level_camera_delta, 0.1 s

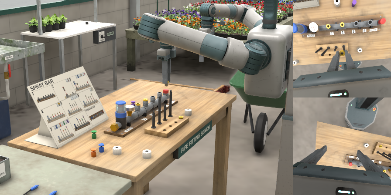R 329 573 2499, 0 100 0, -44 0 -90, 128. L 100 627 2212, 1 100 -1, 43 0 90, 23. Base. Camera 842, 0 31 95, 100 0 0

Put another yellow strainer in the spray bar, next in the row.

R500500500 L468533569501500501477 B500500500
